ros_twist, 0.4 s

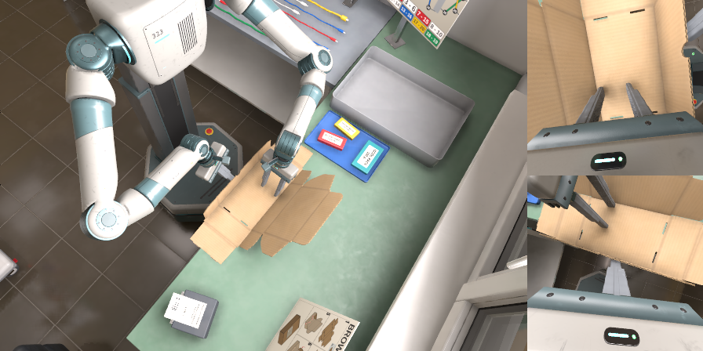R 427 -102 888, 27 27 -93, 25 -95 -20, 0. L 553 -13 837, 2 -27 -96, -100 -6 0, 52. Base. Camera 851 -450 2123, -25 32 -91, 74 67 4

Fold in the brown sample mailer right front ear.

right_twist: {linear: {x: -0.062, y: -0.035, z: -0.025}, angular: {x: -0.01, y: 0.07, z: 0.02}}
right_gripper: {position: 0.000}
left_twist: {linear: {x: 0.000, y: -0.001, z: 0.000}, angular: {x: 0.00, y: 0.00, z: 0.00}}
left_gripper: {position: 0.052}
cmd_vel: {linear: {x: 0.000, y: 0.000}, angular: {z: 0.000}}
